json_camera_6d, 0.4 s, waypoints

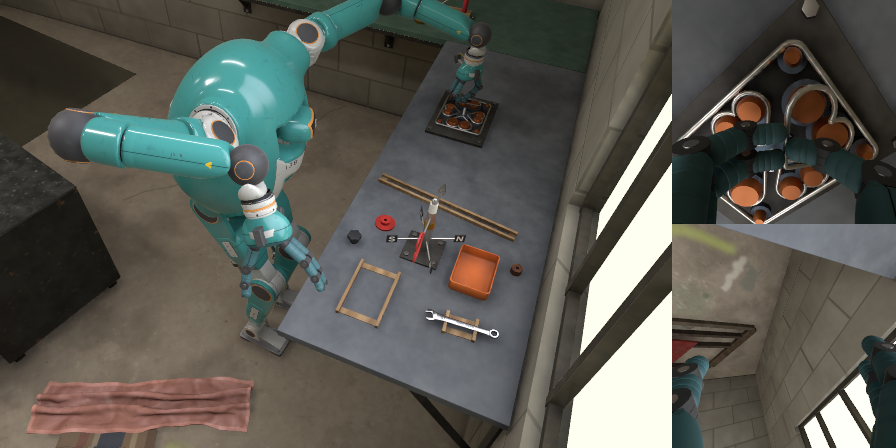R -99 114 962, 22 91 34, 96 -14 -24, 126, tips 0 -75 146, 12 74 147, -12 74 147. L 425 -414 1734, -3 65 76, 92 -28 28, 0, tips 0 10 130, 12 -6 132, -12 -6 131. Base. Camera 1075, 2 -66 -75
{"right": {"position": [-0.099, 0.114, 0.962], "rotation": [0.168, -0.377, 0.911, 0.961, -0.144, -0.237], "gripper": 0.126, "thumb": [0.000, -0.075, 0.146], "index": [0.012, 0.074, 0.147], "middle": [-0.012, 0.074, 0.147]}, "left": {"position": [0.425, -0.414, 1.734], "rotation": [-0.396, -0.703, 0.591, 0.918, -0.284, 0.277], "gripper": 0.000, "thumb": [0.000, 0.010, 0.130], "index": [0.012, -0.006, 0.132], "middle": [-0.012, -0.006, 0.131]}, "base": [0.000, 0.000, 0.000]}

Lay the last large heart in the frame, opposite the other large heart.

{"right": {"position": [-0.099, 0.114, 0.963], "rotation": [0.168, -0.377, 0.911, 0.961, -0.144, -0.237], "gripper": 0.126, "thumb": [0.000, -0.075, 0.146], "index": [0.012, 0.074, 0.147], "middle": [-0.012, 0.074, 0.147]}, "left": {"position": [0.423, -0.401, 1.748], "rotation": [-0.396, -0.703, 0.591, 0.918, -0.285, 0.276], "gripper": 0.000, "thumb": [0.000, -0.001, 0.122], "index": [0.012, 0.001, 0.127], "middle": [-0.012, 0.001, 0.127]}, "base": [0.000, 0.000, 0.000]}
